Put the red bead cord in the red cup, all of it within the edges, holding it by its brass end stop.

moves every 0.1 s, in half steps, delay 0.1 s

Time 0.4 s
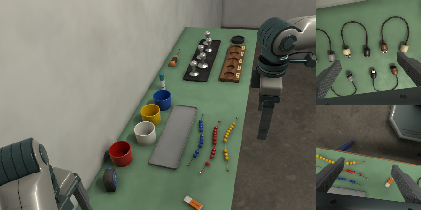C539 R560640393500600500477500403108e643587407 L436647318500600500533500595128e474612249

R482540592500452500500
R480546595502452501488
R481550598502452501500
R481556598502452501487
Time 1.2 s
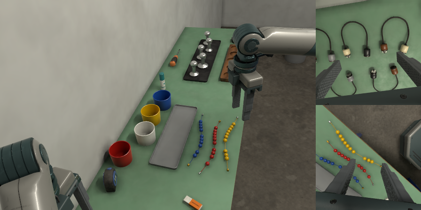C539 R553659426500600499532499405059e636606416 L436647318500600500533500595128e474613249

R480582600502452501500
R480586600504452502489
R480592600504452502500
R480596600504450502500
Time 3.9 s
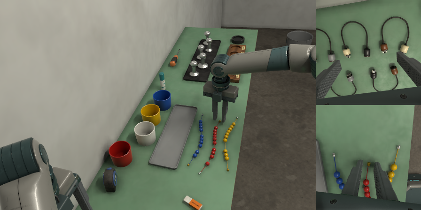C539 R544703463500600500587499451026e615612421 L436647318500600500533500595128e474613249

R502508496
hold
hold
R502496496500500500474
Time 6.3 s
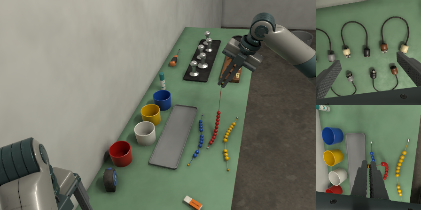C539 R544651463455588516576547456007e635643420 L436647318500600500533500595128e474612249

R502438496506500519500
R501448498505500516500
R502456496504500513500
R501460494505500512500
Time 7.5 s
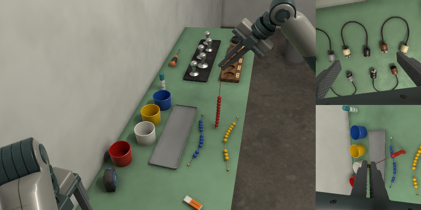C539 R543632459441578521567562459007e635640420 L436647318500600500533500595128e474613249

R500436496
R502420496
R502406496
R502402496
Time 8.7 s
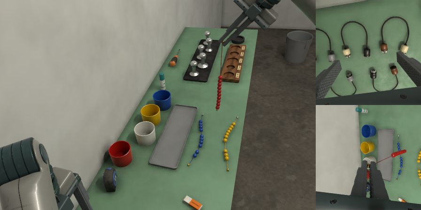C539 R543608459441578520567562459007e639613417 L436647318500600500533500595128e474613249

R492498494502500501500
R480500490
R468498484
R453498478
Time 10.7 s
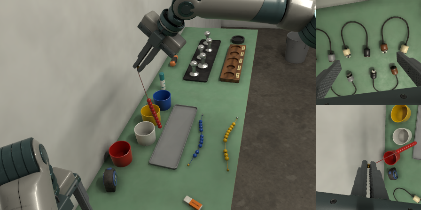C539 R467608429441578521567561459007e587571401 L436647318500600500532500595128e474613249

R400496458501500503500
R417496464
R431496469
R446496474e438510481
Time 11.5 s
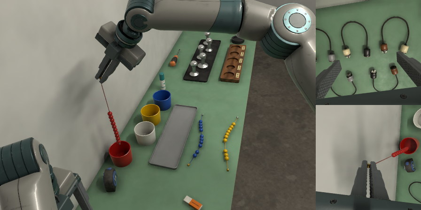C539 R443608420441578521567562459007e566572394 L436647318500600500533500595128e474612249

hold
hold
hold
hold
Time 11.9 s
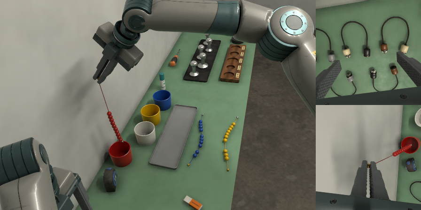C539 R443608419440578521567562459007e566572394 L436647318500600500533500595128e474612249

hold
hold
R503506499
R502516501
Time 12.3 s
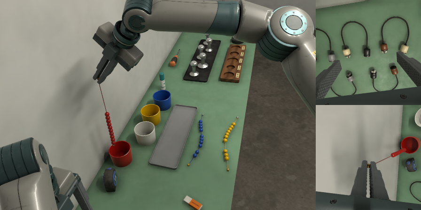C539 R442608419440578521567562459007e566572394 L436647318500600500532500595128e474612249

R502538501
R501558503
R502580501
R503592504
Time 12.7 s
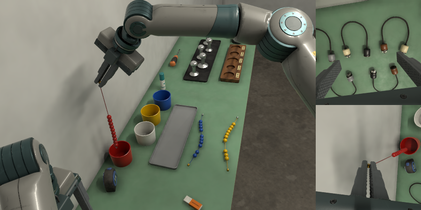C539 R442613420440578521567562459007e567574395 L436647318500600500533500595128e474612249

R502596501
R502598501
R502600501
R500600500
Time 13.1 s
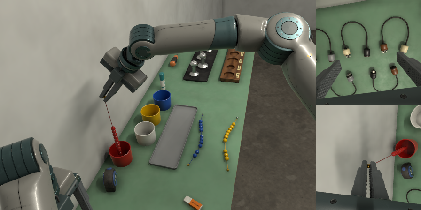C539 R442629421441578521567562459007e568579400 L436647318500600500533500595128e474612249

R502600501
R501602498
R499600497
R497600496
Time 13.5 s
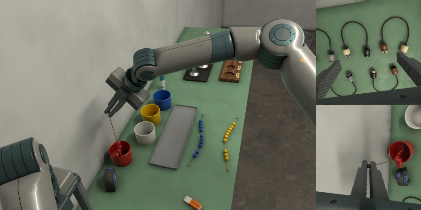C539 R442649422440578521567562459007e567586403 L436647318500600500533500595128e474612249

R495600497
R494602499
R492600498
R492600498
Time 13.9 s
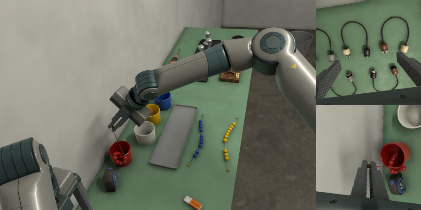C539 R441666422441578521567562459007e563591404 L436647318500600500533500595128e474612249

R493600496500500500500
R495598497
R495590497
R496580498
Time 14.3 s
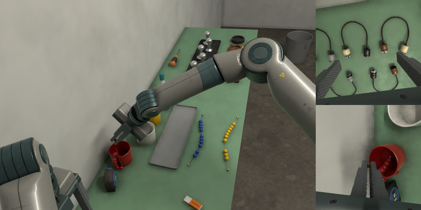C539 R439683422441578521567562459007e558598405 L436647318500600500533500595128e474612249

R496558498
R499538497
R499518497
R502506496
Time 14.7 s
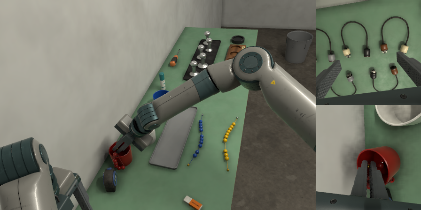C539 R439693422441578521567562459007e555602404 L436647318500600500533500595128e474612249

hold
hold
hold
hold
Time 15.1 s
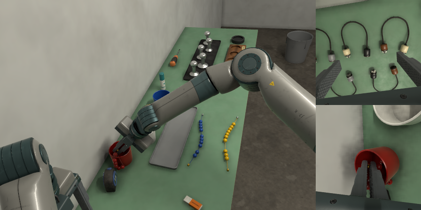C539 R439694422441578521567562459007e555602404 L436647318500600500532500595128e474612249

hold
hold
hold
hold
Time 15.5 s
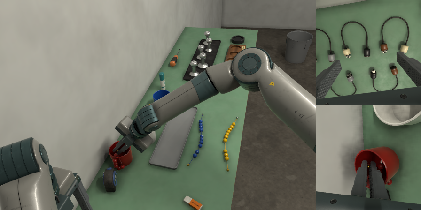C539 R439694422441578521567562459007e555602404 L436647318500600500532500595128e474612249

hold
hold
hold
hold
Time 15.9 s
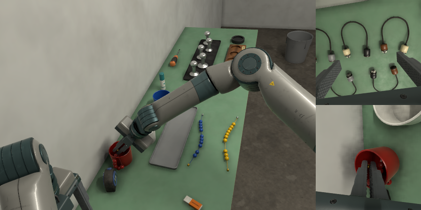C539 R439694422441578521567562459007e555602404 L436647318500600500533500595128e474612249

hold
R502490496
R503482495
R505464489
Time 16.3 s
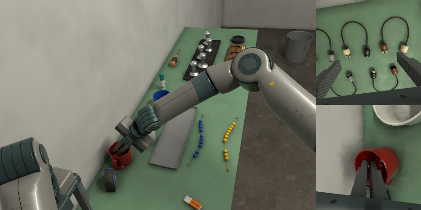C539 R439694422441578521567562459007e555602404 L436647318500600500533500595128e474612249

R509450482
R513432471
R513418462
R510410458
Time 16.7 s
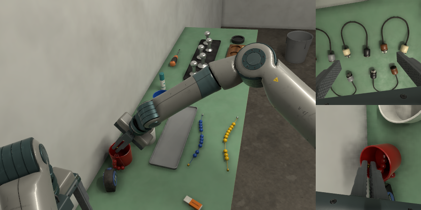C539 R440685419440578521567562459007e559596404 L436647318500600500533500595128e474612249

R508408462
R507408470
R504408479
R504406488
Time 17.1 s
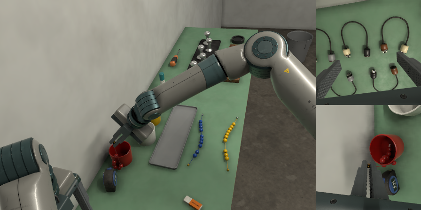C539 R441670414440578521567562459007e562588402 L436647318500600500532500595128e474612249

R502406496
R504406506
R502406517
R503406524
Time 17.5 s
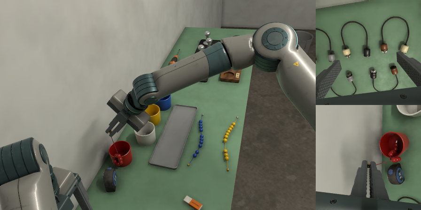C539 R441655414441578521567562459007e565583401 L436647318500600500533500595128e474612249

R505408530
R506414528
R507422526
R505436521
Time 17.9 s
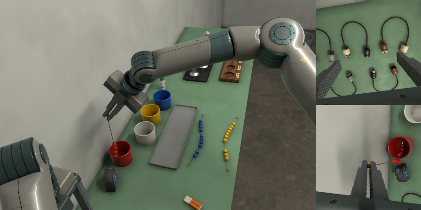C539 R442641419441578520567562459007e567581401 L436647318500600500533500595128e474612249

R505452516
R503472508
hold
hold
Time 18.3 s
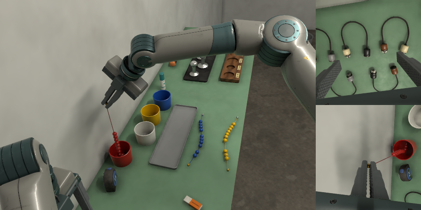C539 R442634422441578521567562459007e568580400 L436647318500600500533500595128e474612249

R502496496
hold
hold
hold
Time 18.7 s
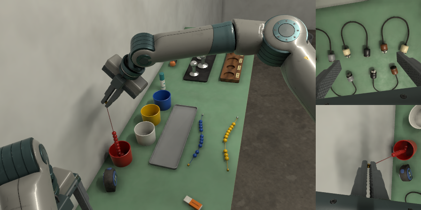C539 R442634422441578521567562459007e568580400 L436647318500600500533500595128e474612249

hold
hold
hold
hold
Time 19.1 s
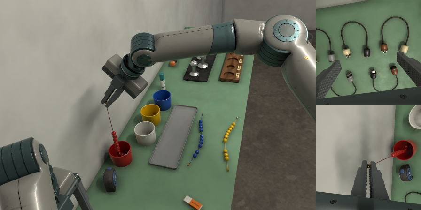C539 R442634422441578521567562459007e568580400 L436647318500600500533500595128e474612249

hold
hold
hold
hold
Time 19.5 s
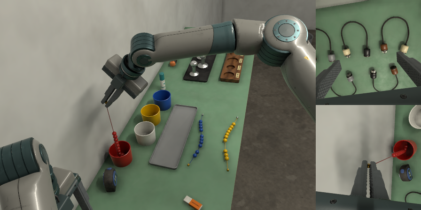C539 R442634422441578521567562459007e568580400 L436647318500600500533500595128e474612249

hold
hold
hold
hold
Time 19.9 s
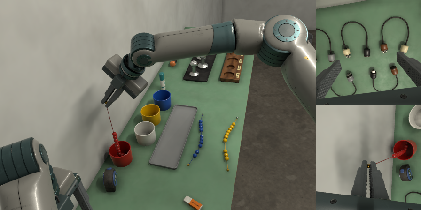C539 R442634422441578521567562459007e568580400 L436647318500600500533500595128e474612249

hold
hold
hold
hold
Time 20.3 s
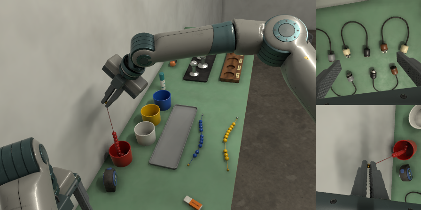C539 R442634422441578521567562459007e568580400 L436647318500600500533500595128e474612249

hold
hold
hold
hold
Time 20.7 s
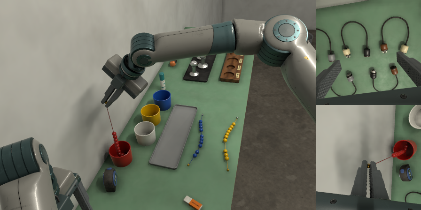C539 R442634422441578521567562459007e568580400 L436647318500600500533500595128e474612249

hold
hold
hold
hold
hold
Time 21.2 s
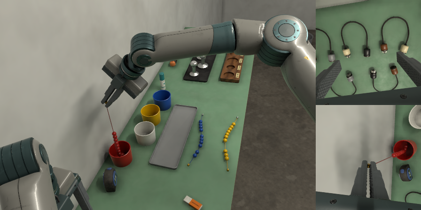C539 R442634422441578521567562459007e568580400 L436647318500600500533500595128e474612249

hold
R505504494
R510512489
R515520488
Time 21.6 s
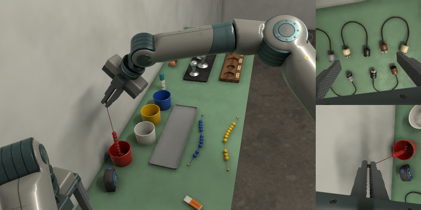C539 R442634421441578521567562459007e568580400 L436647318500600500533500595128e474612249

R518524487
R517528489
R514532491
R510534498
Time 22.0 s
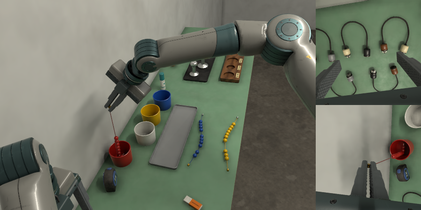C539 R444638420440578521567562459007e570580401 L436647318500600500533500595128e474612249

R507534504
R505534512
R506534514
R504534513
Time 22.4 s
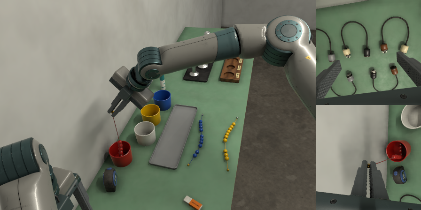C539 R446645421441578521567562459007e571583403 L436647318500600500532500595128e474612249

R501536512
R495536509
R489536508
R487534504
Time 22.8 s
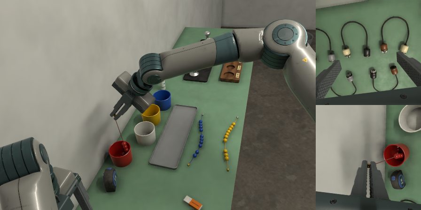C539 R445651424441578521567562459007e570586405 L436647318500600500533500595128e474612249

R486536502
R487536498
R489538495
R489540490
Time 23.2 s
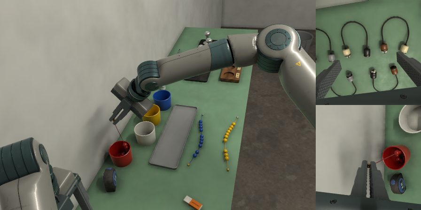C539 R443658424441578521567562459007e567589405 L436647318500600500533500595128e474612249

R493544487
R495554488
R498560490
R500570491
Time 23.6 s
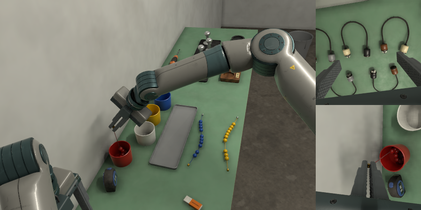C539 R441666423441578521567562459007e564591405 L436647318500600500533500595128e474612249

R502578492
R499582493
R498584495
R495578497
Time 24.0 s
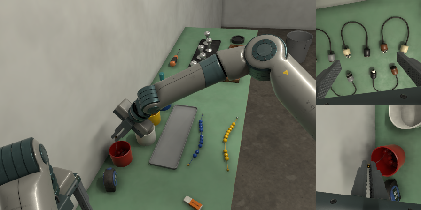C539 R441679422441578521567562459007e560596405 L436647318500600500532500595128e474612249

R494572499
R493556501
R494542499
R496524498
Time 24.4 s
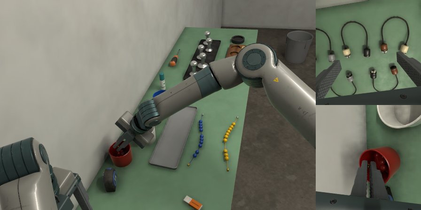C539 R440691423441578521567562459007e556601405 L436647318500600500533500595128e474612249

hold
hold
R502498496
hold
